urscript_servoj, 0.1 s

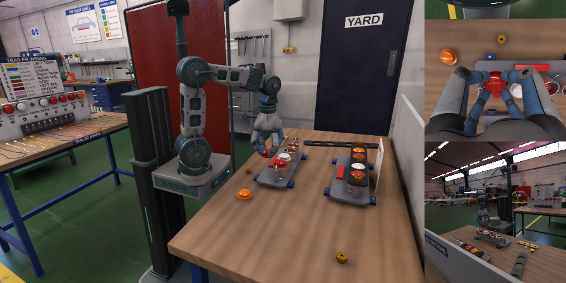R joints 54 -102 -2 113 1 69 3, 362 91 131, 0 -1 -100, 71 70 -1, 38, tips 0 -27 157, 29 0 157, 0 29 157, -28 0 157. Torso joints 538. Base. Camera 642 -802 524, -48 80 -35, 87 49 -7
servoj([0.9454, -1.7820, -0.0360, 1.9768, 0.0088, 1.2083, 0.0496])
rq_move(195)
set_thumb([0.000, -0.027, 0.157])
set_index([0.029, 0.000, 0.157])
set_middle([0.000, 0.029, 0.157])
set_ring([-0.028, 0.000, 0.157])
set_torso([0.538])
set_base([0.000, 0.000, 0.0000])

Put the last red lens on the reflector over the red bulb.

servoj([0.8214, -1.7315, 0.0580, 1.8446, 0.0059, 1.2394, 0.1245])
rq_move(218)
set_thumb([0.000, -0.015, 0.152])
set_index([0.010, 0.000, 0.150])
set_middle([0.000, 0.010, 0.150])
set_ring([-0.009, 0.000, 0.149])
